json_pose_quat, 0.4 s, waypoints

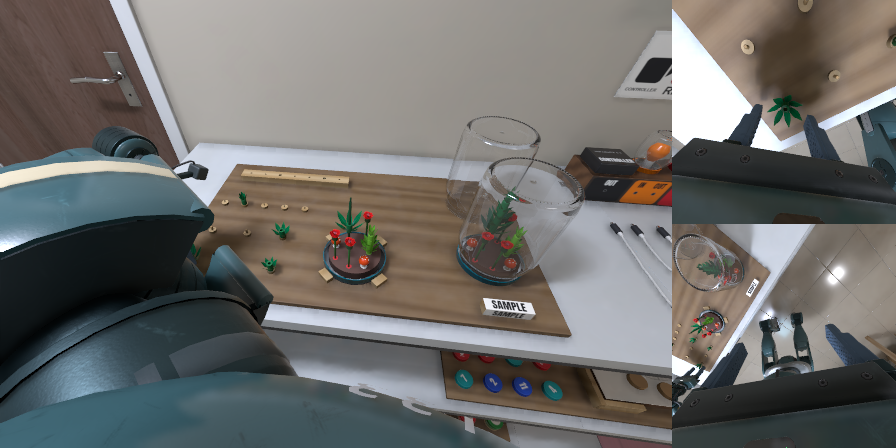R 408 -85 1274, 0 0 -100, 0 -100 0, 110. L 121 523 877, 1 0 -100, -9 -100 0, 59. Base. Head 47 44. Camera 85 60 1296, 49 52 -70, 73 -69 0
{"right": {"position": [0.408, -0.085, 1.274], "rotation": [0.000, 1.000, 0.000, 0.000], "gripper": 0.110}, "left": {"position": [0.121, 0.523, 0.877], "rotation": [0.002, 0.999, -0.044, 0.004], "gripper": 0.059}, "base": [0.000, 0.000, 0.000], "head": [0.816, 0.770]}

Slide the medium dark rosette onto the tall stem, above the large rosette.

{"right": {"position": [0.408, -0.085, 1.273]}, "left": {"position": [0.121, 0.522, 0.874], "rotation": [-0.003, 0.999, -0.043, 0.001]}}
